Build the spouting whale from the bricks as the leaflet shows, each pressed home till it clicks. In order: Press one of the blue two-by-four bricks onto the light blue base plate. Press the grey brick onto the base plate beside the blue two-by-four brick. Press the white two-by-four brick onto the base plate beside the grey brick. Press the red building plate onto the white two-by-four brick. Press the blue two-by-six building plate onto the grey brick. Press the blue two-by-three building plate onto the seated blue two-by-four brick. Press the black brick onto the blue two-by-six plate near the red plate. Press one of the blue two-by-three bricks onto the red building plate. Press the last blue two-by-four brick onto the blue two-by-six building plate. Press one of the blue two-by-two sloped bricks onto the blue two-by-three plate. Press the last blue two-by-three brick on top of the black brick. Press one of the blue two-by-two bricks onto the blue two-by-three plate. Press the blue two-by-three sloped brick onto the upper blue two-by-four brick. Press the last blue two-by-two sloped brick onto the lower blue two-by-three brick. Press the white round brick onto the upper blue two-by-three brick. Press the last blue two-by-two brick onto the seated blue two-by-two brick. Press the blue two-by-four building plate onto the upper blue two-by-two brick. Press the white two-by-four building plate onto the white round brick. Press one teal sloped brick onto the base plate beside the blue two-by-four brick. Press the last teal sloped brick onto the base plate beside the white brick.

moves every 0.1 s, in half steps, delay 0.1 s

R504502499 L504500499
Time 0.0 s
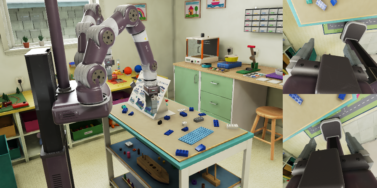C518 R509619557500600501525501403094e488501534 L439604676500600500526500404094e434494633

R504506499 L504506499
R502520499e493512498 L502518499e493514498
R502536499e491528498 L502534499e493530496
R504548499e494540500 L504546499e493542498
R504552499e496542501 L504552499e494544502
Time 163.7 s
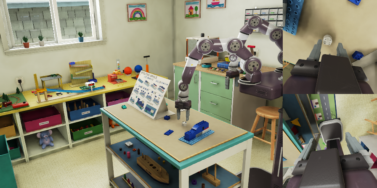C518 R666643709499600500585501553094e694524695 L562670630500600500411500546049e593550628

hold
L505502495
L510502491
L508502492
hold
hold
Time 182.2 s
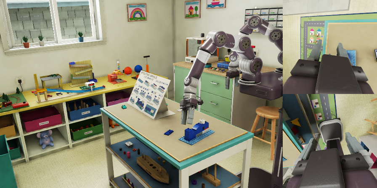C518 R666643709499600500585501553094e693523695 L557645559483586452459538583049e601538600

L518532553530500488500
L519528555530500490500
L521526554530500490500
L521522554530500488500
L517518549528500490500
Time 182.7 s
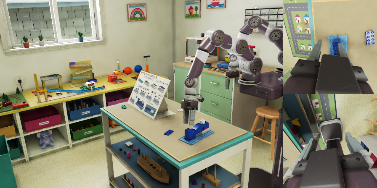C518 R666643709499600500585501553094e693523695 L562651573492597477461519590049e599536599

L510512528517500495500
hold
hold
L483500492497502505500
L469498486493506512500
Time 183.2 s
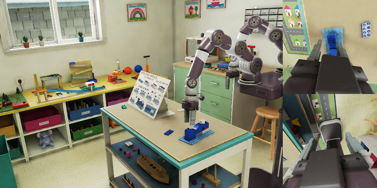C518 R666643709499600500585501553094e693523695 L562652576493598483462513592049e598536598

L458496497496516518500
L450496514503524520500
L445494513502528522500
L445490502496526524500
L446486492490524523500
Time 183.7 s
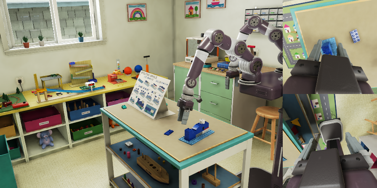C518 R666643709499600500585501553094e693523695 L549650577472595485479510597049e598536598

L450482484485522523500
L458478476479518520500
L464476466474516517500
L474478457470512512500
L485480450466510505500
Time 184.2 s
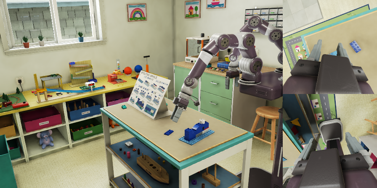C518 R666643709499600500585501553094e693523695 L539644570453584473493527596049e609545602

L496480447465506499500
L507484448467502492500
L525504468481498484500
L540524493500494477500
L548534510510492475500
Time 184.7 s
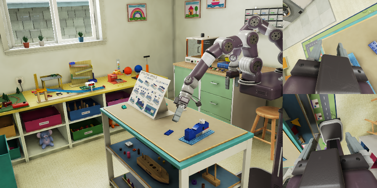C518 R666643709499600500585501553094e693523695 L543642561461582458499545589049e612547603

L552534515512492474500
L552530517513492472500
L553528519513492472500
Re502500499 L555526518513492472500e473478491
Re504500499 L555522520513492472500e475478490
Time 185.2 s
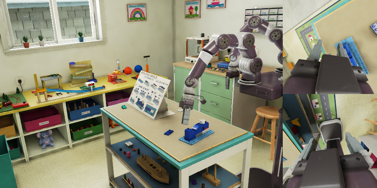C518 R666643709499600500585501553094e693523695 L557649566485593466502535594049e605541601

Re504500499 L555516520513492472500e479482493
Re504500499 L551514521512492474500e484488494
L535510515508494483500
L514506505504498493500
L500504500
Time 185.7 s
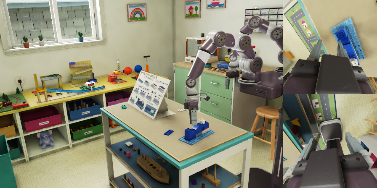C518 R666643709499600500585501553094e694524694 L568651571503596473502527596049e602538600

hold
hold
hold
L499492498
L499480498
L499472498
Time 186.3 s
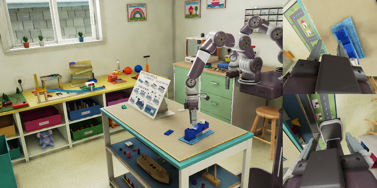C518 R666643709499600500585501553094e694524694 L568650571503596473503526596049e603536600

L499470498
L499482498
L498494499
L498502499
hold
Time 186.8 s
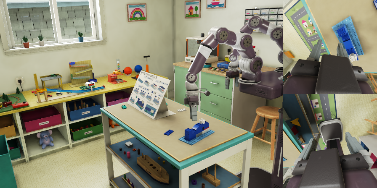C518 R666643709499600500585501553094e694524694 L568644571503596473502526596049e605533601

L498502499
L498492499
L499482498
L499472498
L499470498
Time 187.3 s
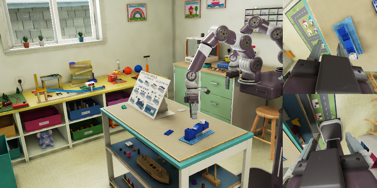C518 R666643709499600500585501553094e694524694 L568640571503596473502527596049e605529601

L500482500
hold
hold
hold
L499492498498500499500
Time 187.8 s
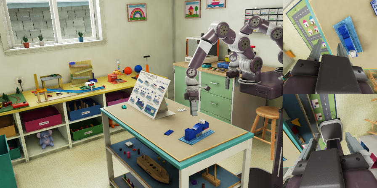C518 R666643709499600500585501553094e694524694 L568637571503596473502527596049e605526601

L499480498495500497500
L499470498493500496500
L501470498490500494500
L499482496
hold
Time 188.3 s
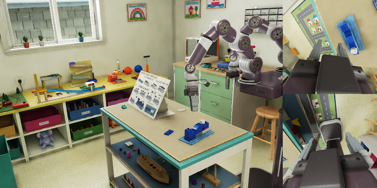C518 R666643709499600500585501553094e694524694 L569630570506594467504532595049e607523603

L498502499
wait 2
L499504498
hold
L499506498
hold
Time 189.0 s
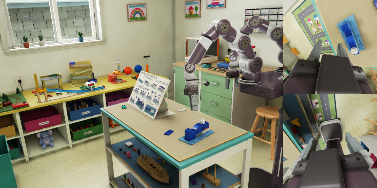C518 R666643709499600500585501553094e694524694 L569630570506594467503532595049e607523603

hold
hold
L499492498498500499500
L499480498495500497500
L499470498493500496500
L499468496490500494500
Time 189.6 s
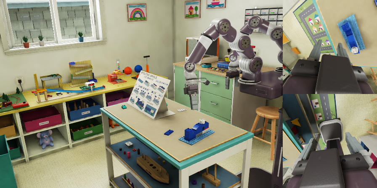C518 R666643709499600500585501553094e694524694 L569627570507593465504535594049e608521605

L499480496
hold
hold
hold
hold
L498504499498500501500
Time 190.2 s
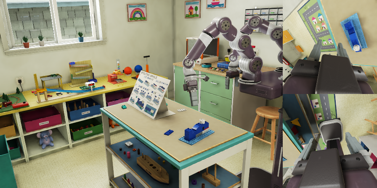C518 R666643709499600500585501553094e694524694 L569623570509592462505538592049e609520606

L495504495496502501500
L489506491494506500500
L482510486490508501500
L475512484484512502500
L467512484482516503500
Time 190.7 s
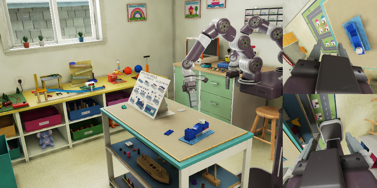C518 R666643709499600500585501553094e694524694 L566624567506589454510545589049e607523607

L458512484480520503500
L451516486479524506500
L440518493478528510500
Re502500499 L431522504478534512500e469524515
L420526518481538513500e467528517
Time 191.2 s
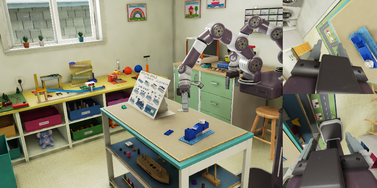C518 R666643709499600500585501553094e694524694 L552628565488578439526562574049e600529609

Re504500499 L409532533488540518500e467532517
L398534546502536529500e476534511
Re499496502 L397536557523526539500e480528501
L408542566541518539500e485528492
L427548574551514530500e485526490
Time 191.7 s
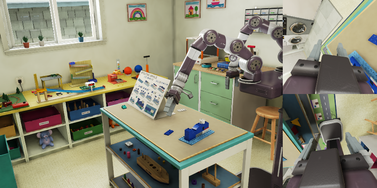C518 R665642709499600500585501553094e694524694 L527637578452574453527563572049e593538611

L451554578554510516500e489528491
L473554576557502503500e489526489
L490552569557490495500e489526491
L500542560555478489500
L504534555554466483500
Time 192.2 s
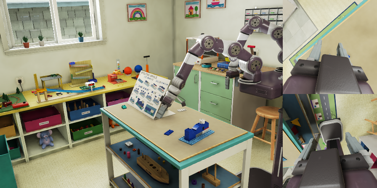C518 R666643709499600500585501553094e694524694 L521650597450586489519523595049e590545610

L507522548551456480500
L512520538543452474500
L516516527536450472500
L520514520528450472500
L524514512521450471500
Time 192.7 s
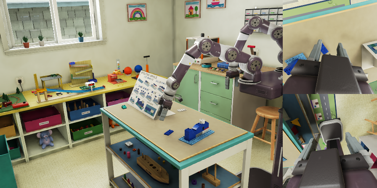C518 R666643709499600500585501553094e694524694 L525655606471595505476488596049e587548610

L524512506516450473500
L523508500510454475500
L521506494504458476500
L521506492501460479500
L518504491497464482500
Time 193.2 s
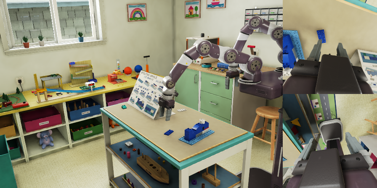C518 R666643709499600500585501553094e694524694 L532656606492600504434492575049e586551611

L514502490496470486500
L512502491497476488500
L508502492497482490500
L505502495497488495500
L503504495497494497500
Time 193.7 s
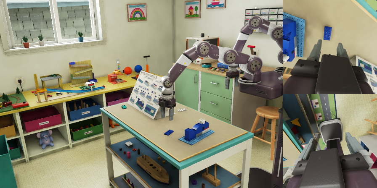C518 R666643709499600500585501553094e694524694 L534656605499600500422500562049e585552611

hold
hold
hold
L498518501
L498536501
L498562501502500501500
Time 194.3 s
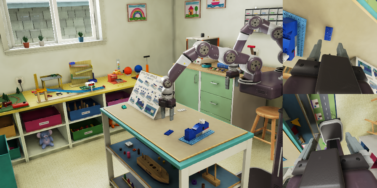C518 R666643709499600500585501553094e694524694 L534658605500600499421501562049e584555611

L498578499
L498570499
L498548499
L500526500
hold
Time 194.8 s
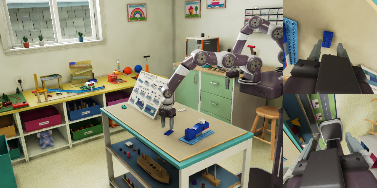C518 R666643709499600500585501553094e694524694 L534673605500600500421500562049e581566611

hold
L498502499
L499502496
L504504493
L510504491
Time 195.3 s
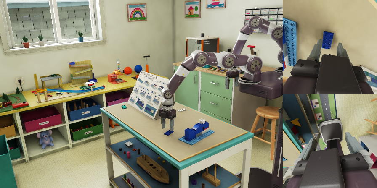C518 R666643709499600500585501553094e694524694 L535673604500600500421499561049e582566611

L509502494
hold
hold
L498504499
L498506499
L499514498
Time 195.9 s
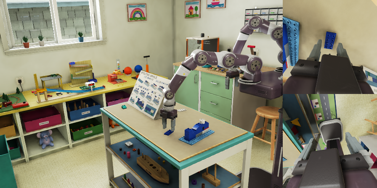C518 R666643709499600500585501553094e694524694 L536673604500600500421499561049e582565610

L499524498499500498500
L499530498
L499528498
L499518498
hold
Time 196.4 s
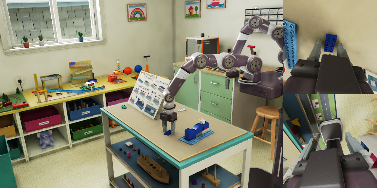C518 R666643709499600500585501553094e694524694 L536679603500600500421500562049e581570610

hold
L498504501500500500460
L498504501500500500460
L499502498500500500469
hold
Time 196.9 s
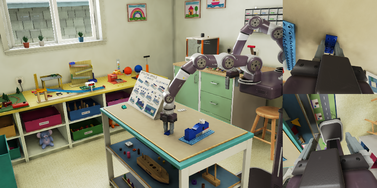C518 R666643709499600500585501553094e694524694 L536679604500600500421500562031e581570610

L499500498
L501488496
L506472490
L520454476500504500500
L539442459500510500500
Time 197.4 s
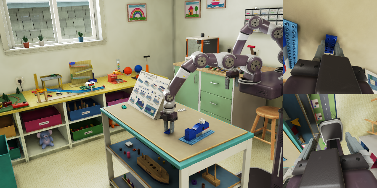C518 R666643709499600500585501553094e694524694 L537674602500600500421500562030e582563609

L551440445499512498500
L558444437499514498500
L562450431501514498500
L564456431501514498500
L559470434499512498500
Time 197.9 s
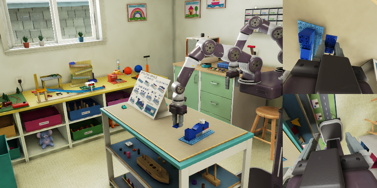C518 R666643709499600500585501553094e694524694 L552659587499600501429499571030e592544598

L553486442499510498500
L535506460499508498500
L517522479
L504522493
hold
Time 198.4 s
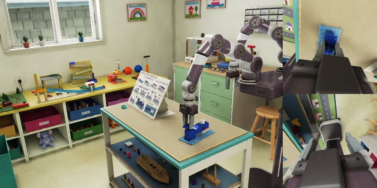C518 R666643709499600500585501553094e694524694 L562658577500600501434499575030e595542592

hold
hold
hold
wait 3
L498508499
L498514499499500498500
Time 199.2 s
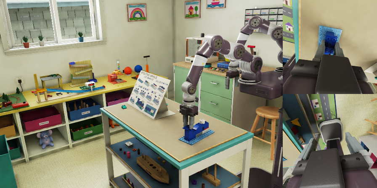C518 R666643709499600500585501553094e694524694 L562658577500600501434500575030e595543592

L500516500
L498514501
L500508500
hold
L499506498
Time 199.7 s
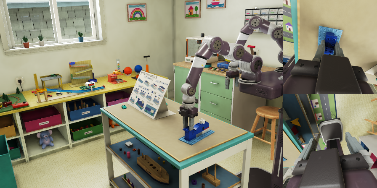C518 R666643709499600500585501553094e694524694 L562660577501600500434500575030e594544592

L499508496
L499512496
L498516499
L498522499
L498528499
L498524499
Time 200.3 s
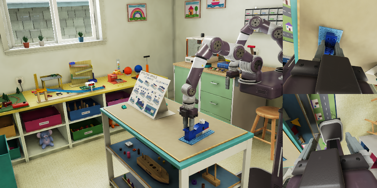C518 R666643709499600500585501553094e694524694 L562662577501600500434500575031e594545591

hold
hold
L498514499
L498504501500498500512
L498502501
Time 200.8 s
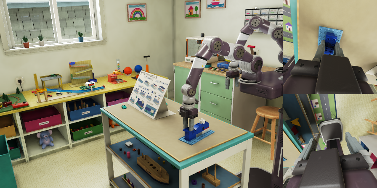C518 R666643709499600500585501553094e694524694 L562662577501600500434500575033e594545592

L498502499500500500500
hold
L499500498
L500486500
L499468504
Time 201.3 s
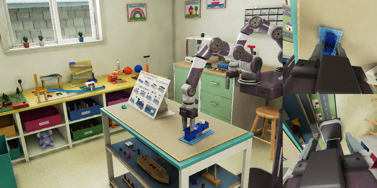C518 R665642709499600500585501553094e694524694 L562660577501600500434500575042e594544592

L499454519500502500500
L501450535500506500500
L502462555502508499500
L504480576502508499506
L504502592501508498500
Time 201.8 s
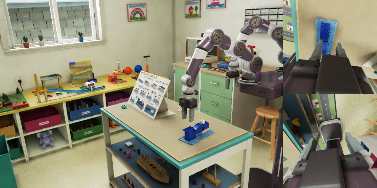C518 R666642709499600500585501553094e694524694 L562649589500600500438500578047e598534601

L503516603499508498500
L504524607500510500500
L506526606502510499500
L506524606502510499500
L506524606502510499500
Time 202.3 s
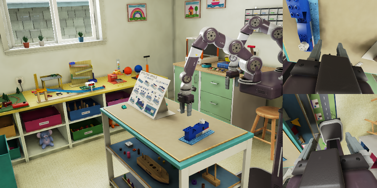C518 R666642709499600500585501553094e694524694 L564653617501600499445501583048e594534619

L506526606502510501500
L504526607502510501500
L504524607502510499500
L504524607502510499500
L506526606502510499500
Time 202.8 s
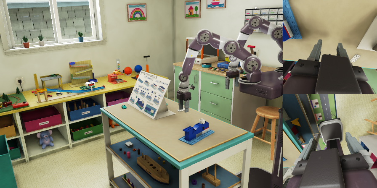C518 R666643709499600500585501553094e694524694 L565659645501600499452501588048e594539638

L506524606502510501500
L506524608502510501500
L506524608502510499500
L504524607502510499500
L503526605502510499500
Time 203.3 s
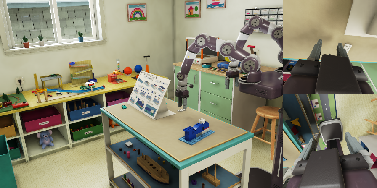C518 R666643709499600500585501553094e694524694 L566664674500600499461501592048e597547657

L505530602502510501500
L505534596502510501500
L502536570
L500534537
L500522515
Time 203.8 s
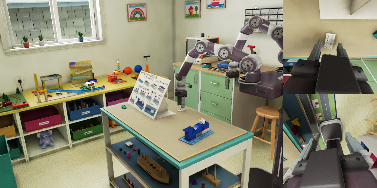C518 R666643709499600500585501553094e694524694 L567672694500600499466501594048e600560669

hold
L499504498502502499500
hold
hold
L498502499
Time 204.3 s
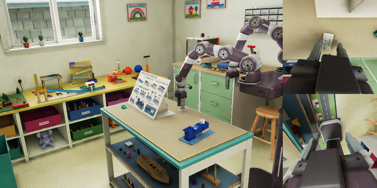C518 R666643709499600500585501553094e694524694 L567673695500600500467500594048e600560669

hold
L501502496
L506500490
L507500488
L504502491500498500500
hold
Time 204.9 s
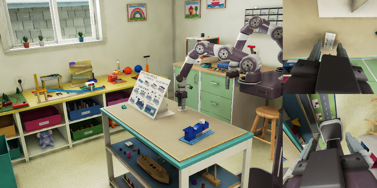C518 R666643709499600500585501553094e694524694 L568673693500600500467500594048e600559669

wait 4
L499500498
hold
hold
hold
L501514498
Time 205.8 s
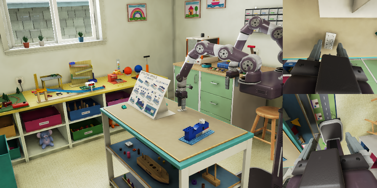C518 R666643709499600500585501553094e694524694 L568673693500600500466500594048e600559669

L501524498500502500500
L501530498
L501528498
L499518498
hold
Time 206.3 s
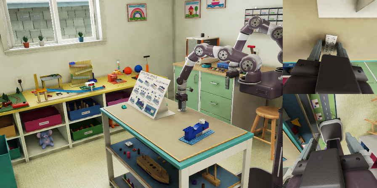C518 R665643709499600500585501553094e694524694 L569679693500600500467500594048e599564669

hold
L499502498500500500460
L499502498500500500460
L499502498502500499460
L499502498502500499490
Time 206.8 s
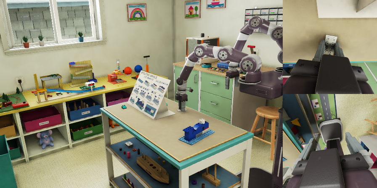C518 R666643709499600500585501553094e694524694 L569679693500600500467500594031e599564669

L499500498500500500490
L500484492500500500490
L501468481500498500500
L508458452500494500500
L512456422500492500500
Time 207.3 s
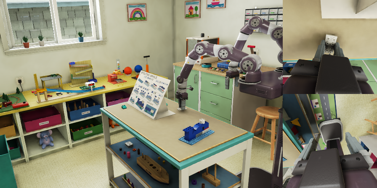C518 R666643709499600500585501553094e694524694 L570673689500600500465500594030e599557666

L515460403499490498500
L516470392498488499500
L518476390498486499500
L517476388498486499500
L517478388498486499500
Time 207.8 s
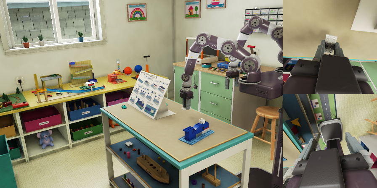C518 R666643709499600500585501553094e694524694 L574663662500600501455499589030e598542650

L517478388500486500500
L515478388500488500500
L517478386498488499500
L517478386498486499500
L517478388498486499500
